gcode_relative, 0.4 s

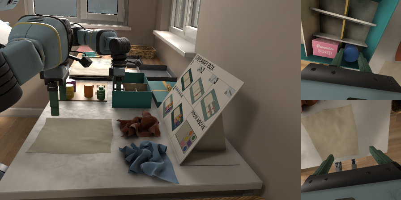R 402 -158 150, 0 0 -100, 0 -100 0, 110. L 587 215 59, 0 0 -100, -2 -100 0, 43. Base. Camera 552 -887 444, 15 92 -35, 99 -14 7

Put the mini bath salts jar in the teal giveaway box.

T2 G91 G1 X0.2 Y0.0 Z-1.6 A0.0 B0.0 C0.0 S57.9
